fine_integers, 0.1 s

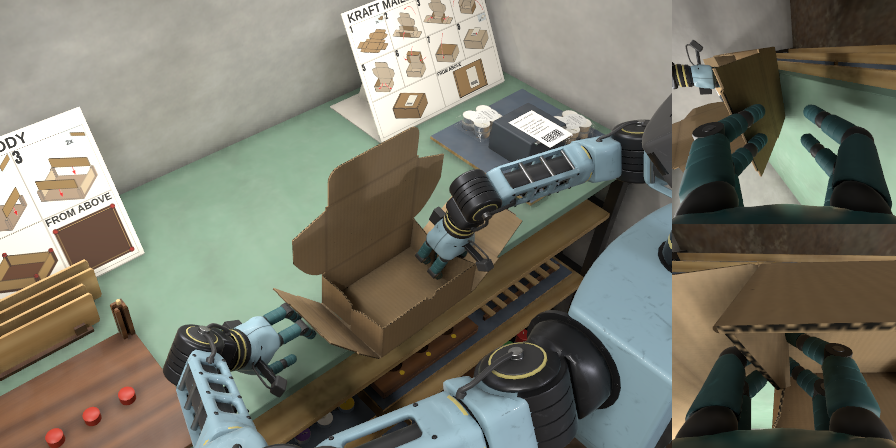R 473 -70 825, 28 1 -96, -2 100 0, 0, tips 19 -7 131, 19 8 131, -19 4 131, -19 -10 131. L 461 270 888, 12 -80 -59, 13 60 -79, 39, tips 19 28 131, 19 -27 131, -19 -27 131, -19 28 131. Base. Camera -136 660 1808, 57 -46 -69, -63 -78 0
47289,-6989,82466,-244,28553,50,0,1863,-659,13073,1857,786,13069,-1857,425,13113,-1857,-969,13080,46105,26981,88762,881,26644,-13270,3913,1859,2788,13104,1857,-2746,13114,-1857,-2713,13097,-1857,2761,13101,0,0,0

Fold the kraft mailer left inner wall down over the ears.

47319,-6945,81927,-234,28625,78,0,1830,86,12727,1857,-463,12503,-1857,-801,12564,-1857,496,12463,46282,23971,91253,953,26610,-13344,4186,1859,3001,13104,1857,-3028,13113,-1857,-3002,13097,-1857,2984,13101,2,-15,-3
